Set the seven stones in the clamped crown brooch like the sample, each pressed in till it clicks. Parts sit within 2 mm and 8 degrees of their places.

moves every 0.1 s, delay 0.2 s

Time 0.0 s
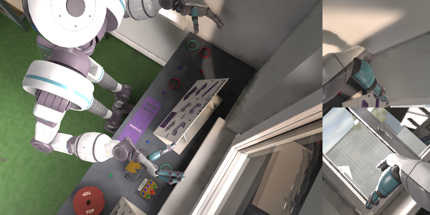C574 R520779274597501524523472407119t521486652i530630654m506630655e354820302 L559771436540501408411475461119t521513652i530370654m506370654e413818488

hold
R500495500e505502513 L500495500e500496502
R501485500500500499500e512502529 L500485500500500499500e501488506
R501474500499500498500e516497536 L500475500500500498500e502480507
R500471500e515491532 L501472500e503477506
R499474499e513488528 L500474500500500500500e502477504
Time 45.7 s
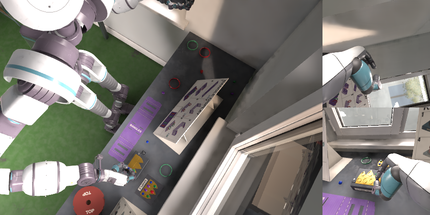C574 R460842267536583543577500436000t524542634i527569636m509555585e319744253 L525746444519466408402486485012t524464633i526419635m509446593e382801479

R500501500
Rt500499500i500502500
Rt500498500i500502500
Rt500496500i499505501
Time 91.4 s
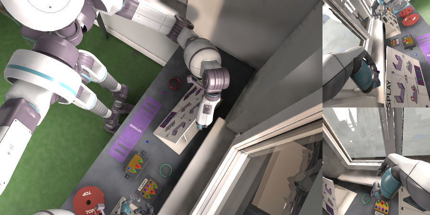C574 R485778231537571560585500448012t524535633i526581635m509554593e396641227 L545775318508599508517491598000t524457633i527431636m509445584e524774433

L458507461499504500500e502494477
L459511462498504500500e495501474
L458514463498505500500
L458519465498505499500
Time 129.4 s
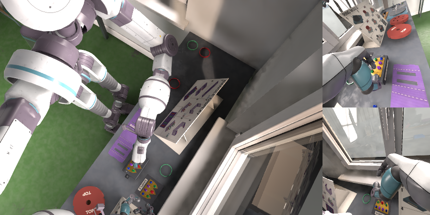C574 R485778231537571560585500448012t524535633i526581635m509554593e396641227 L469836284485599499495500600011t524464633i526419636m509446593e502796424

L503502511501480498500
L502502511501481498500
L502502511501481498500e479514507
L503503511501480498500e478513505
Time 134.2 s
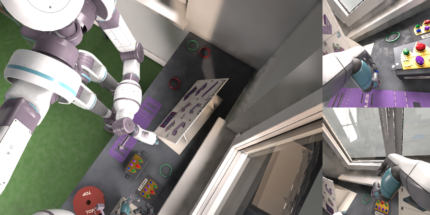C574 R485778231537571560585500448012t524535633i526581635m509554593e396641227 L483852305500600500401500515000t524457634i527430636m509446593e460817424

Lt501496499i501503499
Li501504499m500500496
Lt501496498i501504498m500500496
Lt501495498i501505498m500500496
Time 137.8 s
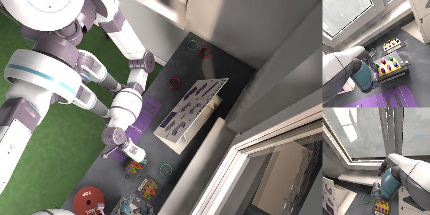C574 R485778231537571560585500448012t524535633i526581635m509554593e396641227 L470840283500600500411500546000t524458634i527431635m509445585e475809406

L499500500i500498501
L499498500t500502500
L499497499t500503500i499496500
L500494499t500502500i499496500e507496497
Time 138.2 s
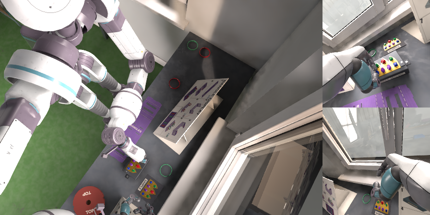C574 R485778231537571560585500448012t524535633i526581635m509554593e396641227 L469840283500600500411500546000t524458633i527430635m509445584e475809406

L500492500t501500500i499496500m500500504e512494496
L501494500t500499500m500500506e509495498
Lm500500507
Lt500499500
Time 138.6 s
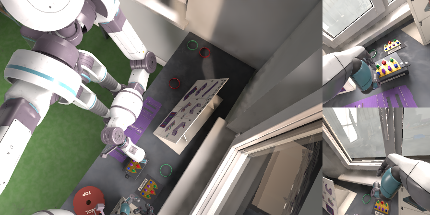C574 R485778231537571560585500448012t524535633i526581635m509554593e396641227 L469838283500600500411500546004t524460633i527425635m509445588e478807405

hold
L500499500t500501500i500498500m499500501
L501497499498503498500t500505500i499495500
L502495499495506496500m500500501
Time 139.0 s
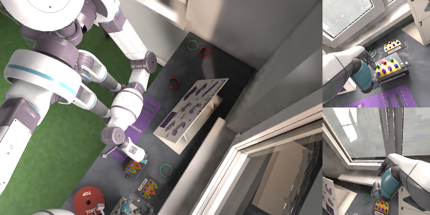C574 R485778231537571560585500448012t524535633i526581635m509554593e396641227 L469838283500600500411500546004t524459633i526424635m509445592e478807405

L503493499493508495500
L505491499491510494500
L505491498490511494500
L505491498489512494500e521493524
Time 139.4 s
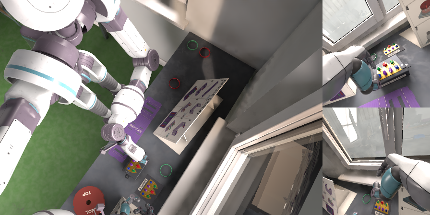C574 R485778231537571560585500448012t524535633i526581635m509554593e396641227 L470835282506600493416509553011t524464633i526420635m509446593e481807408

L505491498489512495500e522492524
L505492499489512496500e520492524
L504493499491510497500
L504494499493508497500
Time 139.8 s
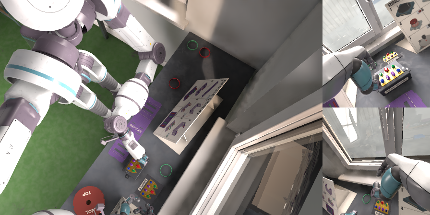C574 R485778231537571560585500448012t524535633i526581635m509554593e396641227 L473831280512596476428525564011t524464633i526420635m509445593e489804417

L502496499
L501499500498501500500
hold
hold
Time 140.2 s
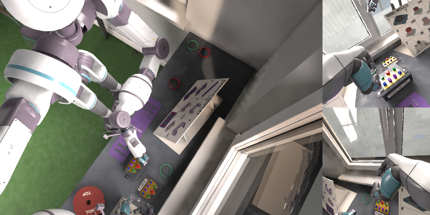C574 R485778231537571560585500448012t524535633i526581635m509554593e396641227 L474829280513594468435532569011t524464633i526420635m509445593e494802423

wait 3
Lt505498501i499495502m500500501
Lt530484502i499476510m499501518
Lt553462494i501444508m497464555
Lt554442477i508419488m497400553
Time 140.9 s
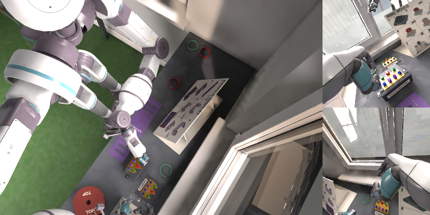C574 R485778231537571560585500448012t524535633i526581635m509554593e396641227 L474829280512594467435533568012t527463634i525417637m509446594e494802424

Lt529433462i510437481m499375516
Lt497441461i510467482m501406482
Lt486463473i506489490
Lt488485489i502500500m500492493
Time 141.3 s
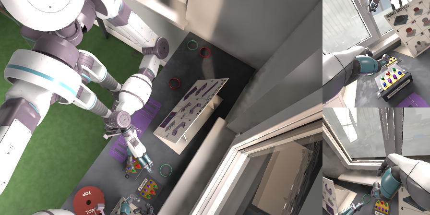C574 R485778231537571560585500448012t524535633i526581635m509554593e396641227 L474829279512594467435533568042t589397608i533334630m506337647e494802424

Lt497507506i493526520m499526516
Lt494527517i489567533m499584519
Lt482544517i491595525m501618479
Lt465554505i497582508m503594446
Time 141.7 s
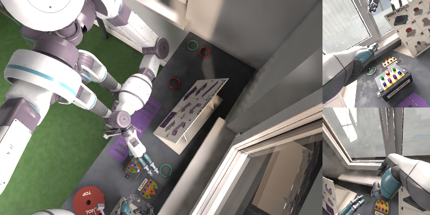C574 R485778231537571560585500448012t524535633i526581635m509554593e396641227 L474829280512594467435533568018t575377596i532343639m506333644e494802424

Lt464544495i500545497m502543445
Lt476528493i500514497
Lt488514495i500504499m501502491
Lt491506495i500501499
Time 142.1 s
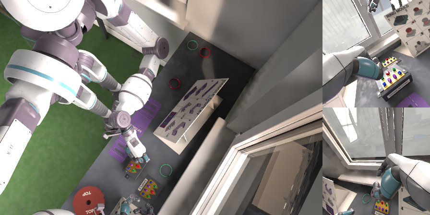C574 R485778231537571560585500448012t524535633i526581635m509554593e396641227 L474829280512594467435533568000t543435607i525437654m508445598e494802424

L501503499t495502497
L501508497t498501498i500502499
L501512496t497500497i501504499
L501512497
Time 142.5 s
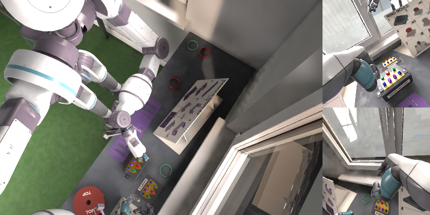C574 R485778231537571560585500448012t524535633i526581635m509554593e396641227 L474830279512594467435533568000t533445602i526439653m509446593e493802424

L501512499e500500501
L500512501i500499500
L500513501i500501500
L499514501
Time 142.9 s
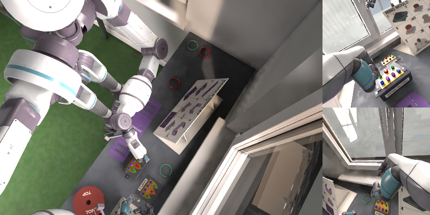C574 R485778231537571560585500448012t524535633i526581635m509554593e396641227 L474834278512594467435532568000t530445600i527443653m509446593e493803423

L499515501i500501500
L500515500i499499500
hold
hold
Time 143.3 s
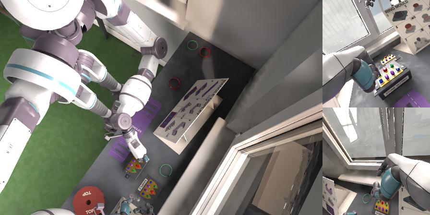C574 R484778232537571560585500448012t524535633i526581635m509554593e396641227 L474836278513593466435534568000t530445600i526440654m509446593e492803424

hold
L501503500i499499500
L500494501e505497498
L493490507i499499501e503498502
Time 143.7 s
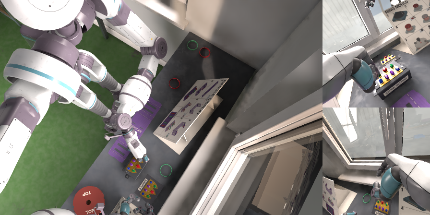C574 R484778232537571560585500448012t524535633i526581635m509554593e397641227 L474836278512593466435534568000t530446600i526441653m509446593e492803425

L485490514e498501507
L484498514i500501500
L491504508
L498510502i500502500
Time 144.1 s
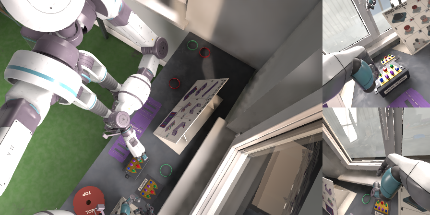C574 R485778231537571560585500448012t524535633i526581635m509554593e397641227 L471833281512594467435533568000t530445600i526440654m509446593e492803426

L500514500i500501500
L500514500
L500514501
L500515501
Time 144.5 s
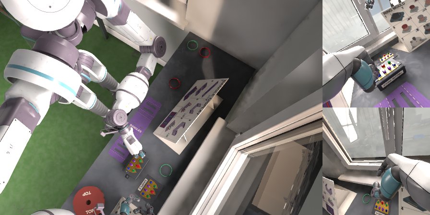C574 R485778231537571560585500447012t524535633i526581635m509554593e396641228 L469836283513593467435533568000t530445600i526440654m509446593e490805427

L500514501
hold
hold
L501503500e504498498
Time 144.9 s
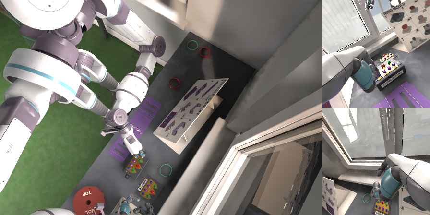C574 R484778232537571560585500448012t524535633i526581635m509554593e396641227 L469836283512593466435534568000t530445600i526439654m509446593e489805428

L499494498e505497494
L495490490i501503499
L490490484
L491497487i500501500
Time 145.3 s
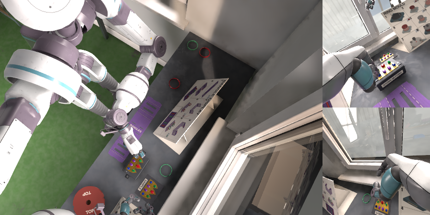C574 R485778231537571560585500447012t524535633i526581635m509554593e397641227 L468835283512594467435533568000t530445600i526440654m509446593e490805426

L495504493i500501500
L499510498i499500500
L500513500e500500502
L500514501
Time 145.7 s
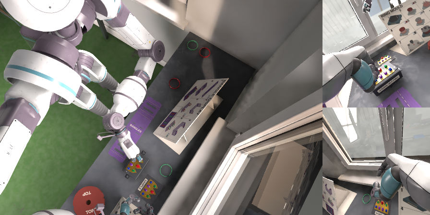C574 R484778231537571560585500448012t524535633i526581635m509554593e396641227 L466834278512594467435533568000t530445600i526440654m509446593e488805422

L500515501
L499515501
hold
L501514500i500501500
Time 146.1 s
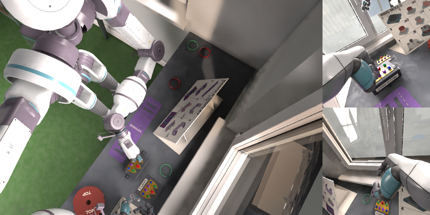C574 R485777232537571560585500448012t524535633i526581635m509554593e396641227 L465836278512593466435534568000t530445600i526440654m509446593e488805422

hold
L501512500i500502499
L501503500
L500494498
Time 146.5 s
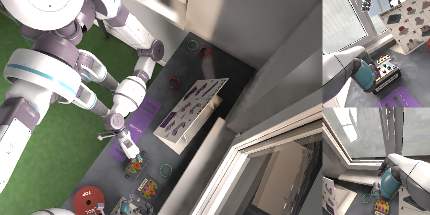C574 R484778232537571560585500448012t524535633i526581635m509554593e396641227 L465836278512593466435534568000t530445600i526440654m509446593e487806422

L496490490i500501500e501498487
L491490484e498498480
L491498487
L494505494
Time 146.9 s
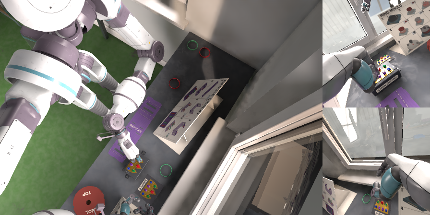C574 R485778231537571560585500447012t524535633i526581635m509554593e397641227 L465834277512594467435533568000t530446600i526441653m509446593e487806420

L498510499
L500512500
L500514500
L500515501
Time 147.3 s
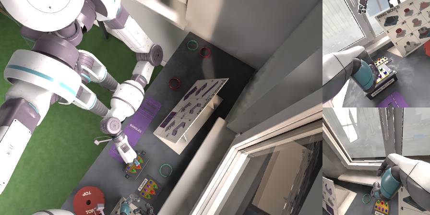C574 R484778231537571560585500448012t524535633i526581635m509554593e396641227 L462835273512594467435533568000t530446600i526440654m509446593e485806416

L500515501
hold
hold
hold
